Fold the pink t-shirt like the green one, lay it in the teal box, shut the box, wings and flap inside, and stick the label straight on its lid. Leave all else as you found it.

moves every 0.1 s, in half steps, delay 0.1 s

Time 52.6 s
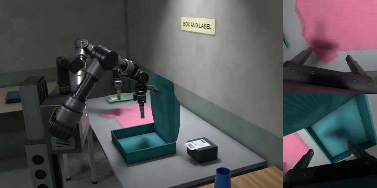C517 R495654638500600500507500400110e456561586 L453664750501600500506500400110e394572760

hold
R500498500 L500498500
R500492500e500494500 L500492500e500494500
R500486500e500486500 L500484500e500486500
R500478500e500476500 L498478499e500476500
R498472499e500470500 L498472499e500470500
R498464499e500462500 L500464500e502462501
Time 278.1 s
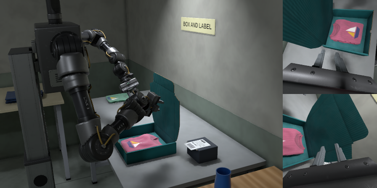C517 R520626596550537579552415507032e456626489 L488644670543582462412529462032e422554736

R504470493525478517503 L507482517487502502503
R505472491521478518500 L508482515487504502500
R506474490520478520500 L508482515486504501500
R506476490520478523500 L509482514486502501500
R505476491519478524503 L511484512486502501503
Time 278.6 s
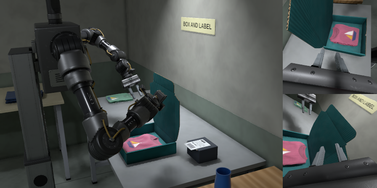C517 R521619594529525592563423501035e466617480 L490640674541578452411523461035e418552738

R505476491514480526500 L511484512487502502500
R507478492513480525500 L511486512487504502500
R505482494512480526500 L512486511486504501500
R507484495510480528503 L513486509486502501503
R507484498509482529500 L515488508486502501500
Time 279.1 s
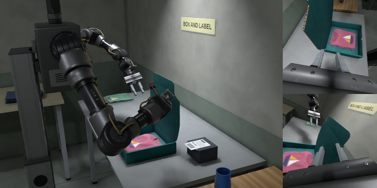C517 R523614592508516598578438504038e475612478 L493636677539572443410517461038e417552738

R508486499508482528500 L515488508487502502500
R511486499506482529500 L513488509487504502500
R514486499505482528503 L515486510487502502503
R517486502502482528500 L516488509486502501500
R519488503502484525500 L517490507487502502500
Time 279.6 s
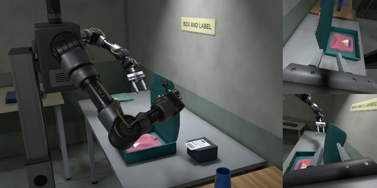C517 R525610591489509599590459514044e484608482 L496633680536566434409511461044e418553738

R520488504502486525500 L516490509487502502500
R521488503500486524500 L517490507489502501503
R523490504499488523500 L515492508489502501500
R524490505498490520504 L516492506489502501500
R526492507498490520500 L517492507489502501500
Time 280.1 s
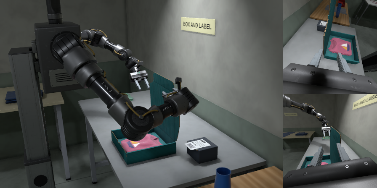C517 R530607592476505597594477524044e494603489 L500631681534560427408507462047e420554737

R526492507498490517505 L516492506490502502500
R527494508498490517500 L515494508490502502500
R529496509498492517500 L515494508492502501503
R530496508498492514500 L516494506492502501500
R525496508498494511500 L513494503492502501500
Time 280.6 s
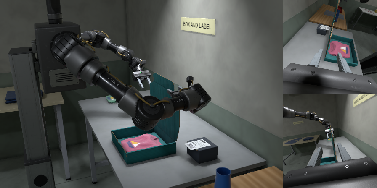C517 R537606594467501594594495533049e504596497 L505629683532553421407502463047e424556735

R514498505
R504500501
hold
hold
hold
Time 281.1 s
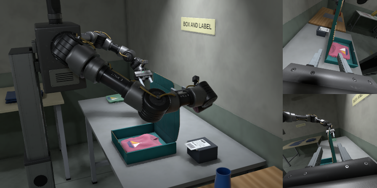C517 R540605595464500593593500536049e509592502 L506628684531550419407500464050e426558734

hold
R496500507500500500497
R492500515
R489498522
R486498528500498500497
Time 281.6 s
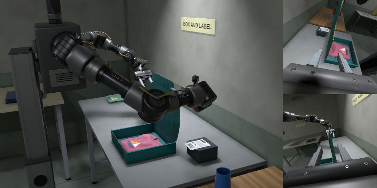C517 R540605596464500593593500536046e508593502 L506628684531550419407500464050e426558734

R486500531
R486500531500500500497
R486500531
R486498528500500500497
R487498524
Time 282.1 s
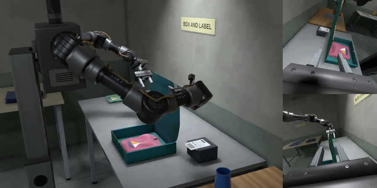C517 R537605604464500593593500536040e507596506 L506628684531550419407500464050e426558734

R489500519500500500497
R495500512
R499500504500500500497
hold
R498500499500500500497
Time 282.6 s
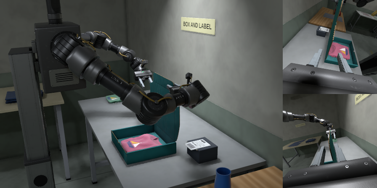C517 R535605608464500593593500536031e507597508 L506628684531550419407500464050e426558734

hold
R500500500500500500497
hold
R500498500500500500497
hold
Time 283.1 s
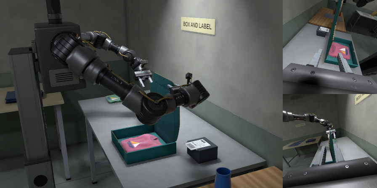C517 R535605608464500593593500536025e507597508 L506628684531550419407500464050e426558734

R500500500500500500497
hold
R500500500500500500497
hold
R498500499500500500497
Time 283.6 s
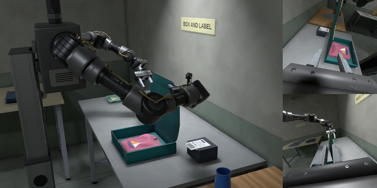C517 R535605608464500593593500536016e507597508 L506628684531550419407500464050e426558734

hold
R500500500500500500497
hold
R500498500500500500497
hold
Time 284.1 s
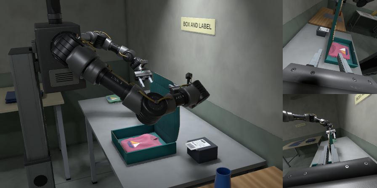C517 R535605608464500593593500536009e507597508 L506628684531550419407500464050e426558734

R500500500500500500497
hold
hold
R498500499500500500506
R498500499501500498500
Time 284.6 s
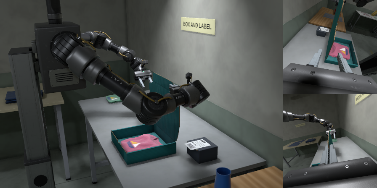C517 R535605608464500593593500536002e507597508 L506628684531550419407500464050e426558734

R497500497504500490500
R494500498509500481500
R493502496511500472500
R493502496514500469500
R493502496512500468500
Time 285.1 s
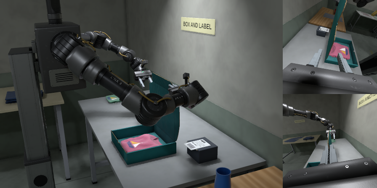C517 R534605607464500593592485536002e506598507 L506628684531550419407500464050e426558734

R490504496513500467500
R493504496515500465500
R493504496513500464500
R493506496514500462506
R493506496514500462500
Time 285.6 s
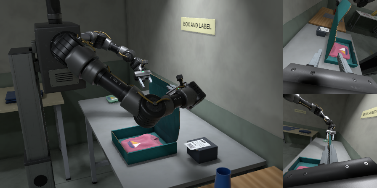C517 R531606606464500593584456533003e505598504 L506628684531550419407500464050e426558734

R493508496514500462500
R493510496516500461500
R493510496514500459506
R494510498514500459500
R494512498514502459500
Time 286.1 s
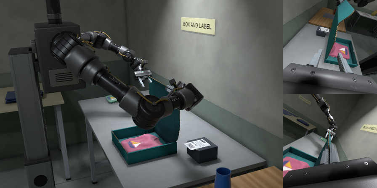C517 R529607606463500593565428525003e504598500 L506628684531550419407500464050e426558734

R496512499514502459500
R497512497514500459500
R497512497514500459500
R497512497516500461500
R498514499516500461500
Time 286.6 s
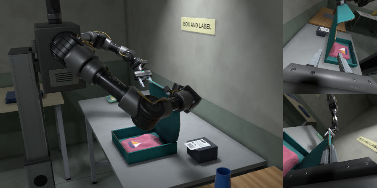C517 R528609605464500593537408514003e504597498 L506628684531550419407500464050e426558734

R498514499516500461500
R498512499516500461500
R500512500514500462500
R500512500514500462500
R500510500513502464500
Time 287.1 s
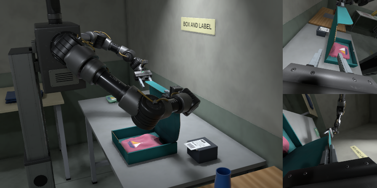C517 R527612605464500593508400503003e504596497 L506628684531550419407500464050e426558734

R502510501513502464500
R503510500513500464500
R503510500512500465500
R504508501513502467500
R504508501512502468500
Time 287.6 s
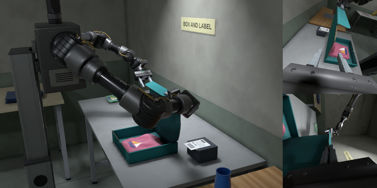C517 R527615605464500593478403492003e505595496 L506628684531550419407500464050e426558734

R504508501512500468500
R502506501511500472500
R502504501507500483500
hold
hold
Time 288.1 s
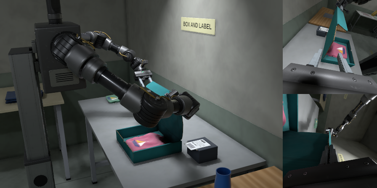C517 R528617605464500593457411483003e506594497 L506628684531550419407500464050e426558734

hold
L502504494501500498497
L506508490503500497493
L509510484501498496500
L510512482502498494493
L510514479502498494500
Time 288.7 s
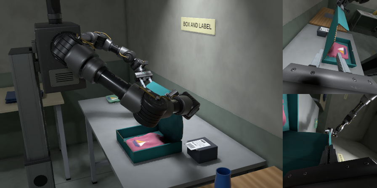C517 R528617605464500593457411483003e506594497 L508630682533550420407502464037e426559733

L510516477504500493494
L510516477502500494500
L511514478502498494495e511508494
L511514478502498494500
L510514479502498494497
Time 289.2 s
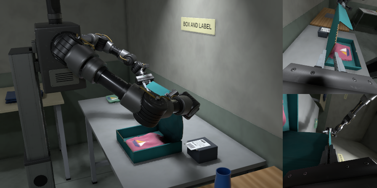C517 R528617605464500593457411483003e506594497 L510633676536550421407508463025e428562732

L509512484502498494500
L508510485
L505506491501500496500
L501502496
hold
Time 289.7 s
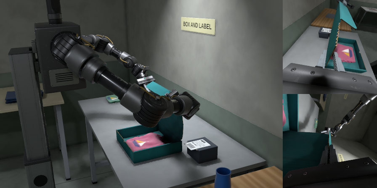C517 R528617605464500593457411483003e506594497 L512636673538550422408512463022e430564730

L497500500500500500493
hold
L500500500500500500493
L500498500500500500494
L500498500500500500496
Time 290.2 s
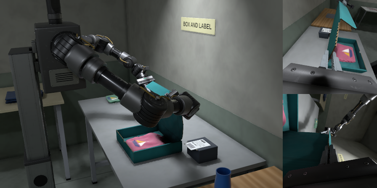C517 R528617605464500593457411483003e506594497 L512636673538550422408513463008e430564731

L500500500500500500497
L500500500500500500497
hold
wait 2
L498500499500500503500
L498500499499500504500
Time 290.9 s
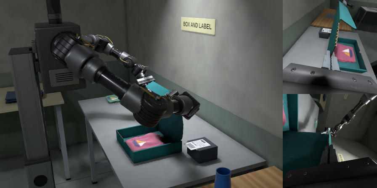C517 R528617605464500593457411483003e506594497 L512636673539549422408513463002e430564731

L497500497498502506500
L497500497498502506500
L497498497496500507500
L497498497498500509500
L497498497498502509500
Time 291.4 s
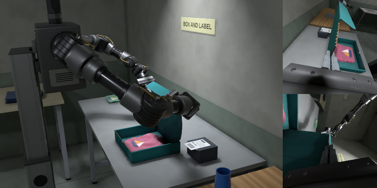C517 R529617605464500593457411483003e506594497 L512636672536550421407508463002e430564730

R497500500500500497500 L497498497496502507500
L498498499496500507500
L500498497496500507500
L498498499
L497498497498502506500
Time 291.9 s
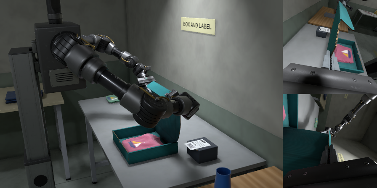C517 R528617605465500594456412483003e505594496 L511636672532550420407502464002e432564729

hold
hold
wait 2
R496494499501498498512
R494490498501498498527
R493486496
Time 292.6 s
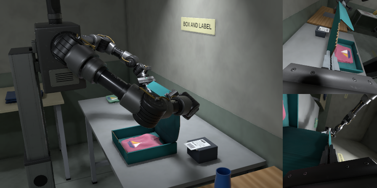C517 R528616605464500593457412483003e505594496 L511636672531550419406501465002e432563729

R492486493498500499526
R492486493
R494486495
R495490496
hold
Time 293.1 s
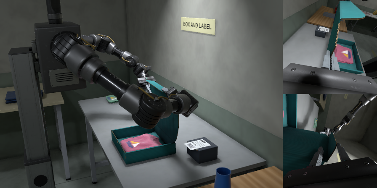C517 R527613604464500593456412483044e504593493 L511636672531550419406501465002e433563729

hold
hold
R497496497500500500509
R494492498500500500519 L500498500
R494488498
R494488498
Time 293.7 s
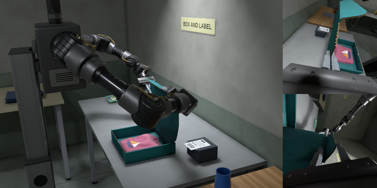C517 R526611603464500593456412483051e504593492 L511636672531550419407500465002e433563729

hold
hold
hold
R507496483496502507500
R515494465494504513497
R520494453490504518500
